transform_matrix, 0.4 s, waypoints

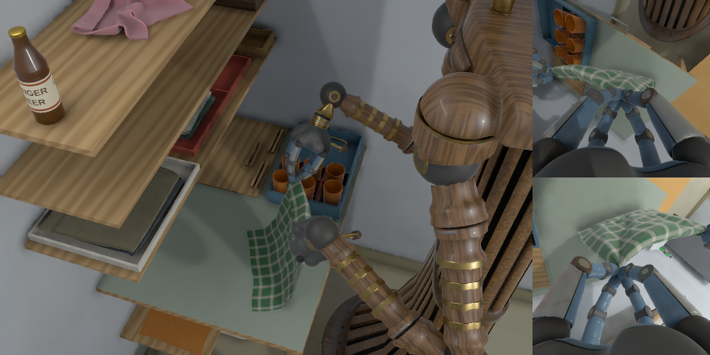R 460 -90 309, 28 57 -77, 39 66 64, 10, tips 0 -21 175, 7 -4 176, 1 8 177, -7 -3 175. L 355 158 309, 18 -46 -87, -89 30 -34, 0, tips 0 10 179, 10 0 179, 0 -10 179, -9 0 177. Base. Camera 206 1070 1594, 19 -65 -74, -96 -27 -2
right matrix: -0.876 0.394 0.280 0.460 0.481 0.663 0.574 -0.090 0.041 0.637 -0.770 0.309; gripper: 0.010; thumb: 0.000 -0.021 0.175; index: 0.007 -0.004 0.176; middle: 0.001 0.008 0.177; ring: -0.007 -0.003 0.175
left matrix: -0.413 -0.894 0.175 0.355 -0.835 0.296 -0.463 0.158 0.362 -0.338 -0.869 0.309; gripper: 0.000; thumb: 0.000 0.010 0.179; index: 0.010 0.000 0.179; middle: 0.000 -0.010 0.179; ring: -0.009 0.000 0.177
base: 0.000 0.000 0.000

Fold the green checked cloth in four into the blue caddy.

right matrix: -0.889 0.411 0.201 0.432 0.457 0.779 0.429 -0.107 0.020 0.473 -0.881 0.242; gripper: 0.000; thumb: 0.000 -0.008 0.167; index: -0.018 0.000 0.157; middle: 0.000 -0.020 0.155; ring: 0.018 0.000 0.157
left matrix: -0.446 -0.895 0.028 0.333 -0.773 0.369 -0.516 0.143 0.451 -0.252 -0.856 0.243; thumb: 0.000 -0.013 0.163; index: -0.022 0.000 0.156; middle: 0.000 0.021 0.155; ring: 0.019 0.000 0.157
